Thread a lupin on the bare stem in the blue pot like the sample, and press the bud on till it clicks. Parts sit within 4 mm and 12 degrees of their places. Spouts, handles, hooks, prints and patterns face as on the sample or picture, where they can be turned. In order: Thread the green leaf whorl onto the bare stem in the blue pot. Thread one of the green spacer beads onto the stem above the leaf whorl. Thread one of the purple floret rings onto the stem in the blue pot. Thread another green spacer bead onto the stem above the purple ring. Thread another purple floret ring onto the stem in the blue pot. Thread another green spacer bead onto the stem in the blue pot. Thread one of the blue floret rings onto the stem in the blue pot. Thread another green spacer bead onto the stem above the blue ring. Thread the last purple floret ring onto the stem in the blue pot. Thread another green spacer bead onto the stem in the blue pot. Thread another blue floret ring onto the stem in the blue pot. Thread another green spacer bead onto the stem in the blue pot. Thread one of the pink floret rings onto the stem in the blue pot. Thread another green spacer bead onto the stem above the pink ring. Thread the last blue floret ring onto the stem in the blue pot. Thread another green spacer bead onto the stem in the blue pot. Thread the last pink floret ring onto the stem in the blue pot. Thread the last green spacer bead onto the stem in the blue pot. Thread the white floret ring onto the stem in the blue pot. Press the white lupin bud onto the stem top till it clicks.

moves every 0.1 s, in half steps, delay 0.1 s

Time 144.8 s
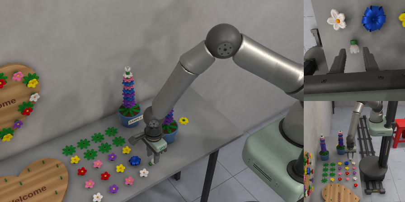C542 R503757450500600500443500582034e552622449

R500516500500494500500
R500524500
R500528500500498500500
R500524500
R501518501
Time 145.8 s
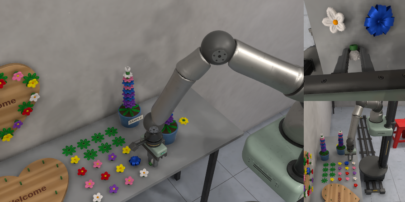C542 R503764450500600500440500580022e549627449

R500498500
R500484500
R500466500501498499500
R501440504508494489500
R501418507516490479500
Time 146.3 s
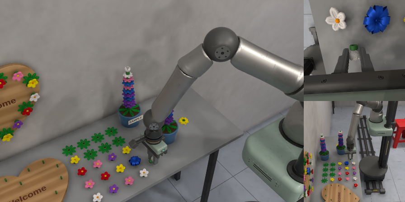C542 R503759450501600501439500579021e550624448

R503412508520488475500
R503414511521488473500
R504420513523486475500e510486467
R504424513523486475500
R503428514525488475500
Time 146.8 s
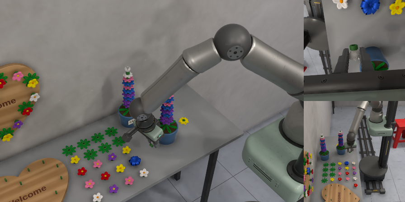C542 R504735453523595522430500571021e555616438

R501432513527486476500
R504434516525486477500
R506434517525486477500
R506436517525486477500
R507438518527488479500
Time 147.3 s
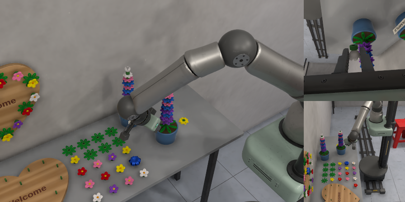C542 R505716457538580547421501562021e556616429

R508438523528488480500
R508438525528486480500
R510440530528486480500
R513444535530486482500
R517448540531486483500
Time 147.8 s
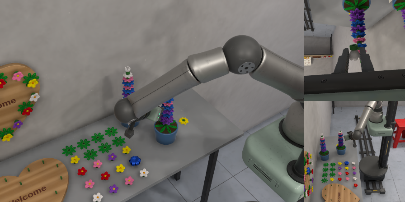C542 R508699465543556571414501551021e558616422

R520452545530486484500
R524460555530488484500
R527470564530488487500
R528484565528488489500e501498499
R528494559523490492500
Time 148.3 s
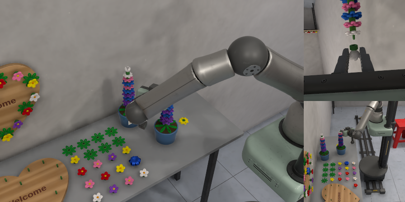C542 R514688480539527588409500540021e560614418

R520500545513494493500
R513502527
R506502514
hold
hold
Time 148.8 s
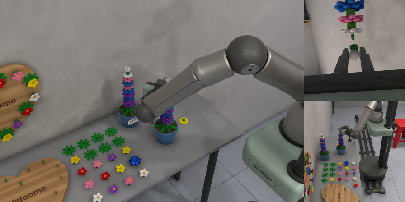C542 R518688489536519591407500537021e560614419

hold
R500508497
R500514497
R499516499
R500514500
R500512500
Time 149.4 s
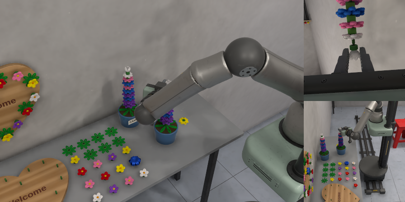C542 R518691488537519591407500537021e559615419

R500512500
R499512499
R499510499
R499512499
R500514497
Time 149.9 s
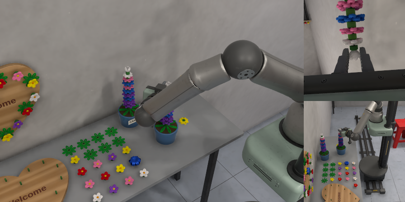C542 R518693488537518591407500537021e557617419

R500516497
hold
hold
R500508497
R500504497496500501515
R500502497
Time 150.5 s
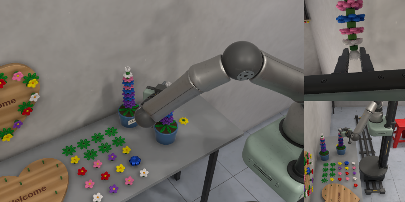C542 R518693488537517592407500537021e557618418

hold
hold
R499498499
R496494490
R490488479
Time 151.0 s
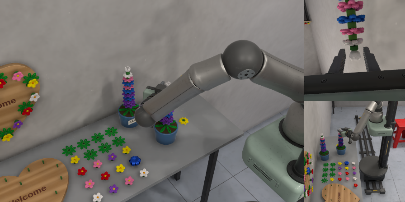C542 R518693488537519591407500537036e558617418

R484474465
R483460455
R483456455
R484460462
R489470475
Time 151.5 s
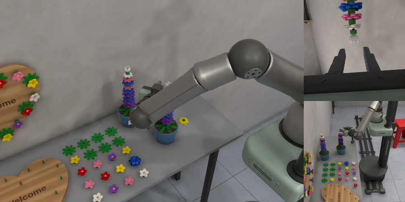C542 R514685478536519591407500537036e560614415

R494480486
hold
R499498499
R500500500
hold
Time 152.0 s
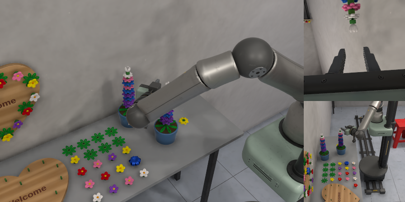C542 R513680474536519591407500537036e562613414

hold
hold
hold
hold
hold
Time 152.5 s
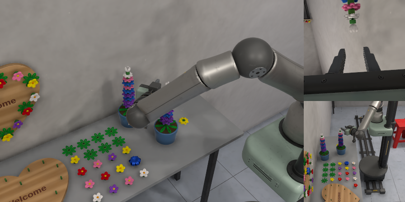C542 R513680474536519591407500537036e562613414

hold
hold
hold
hold
hold
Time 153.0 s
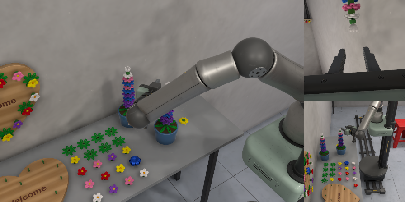C542 R513680474536519591407500537036e562613414

done
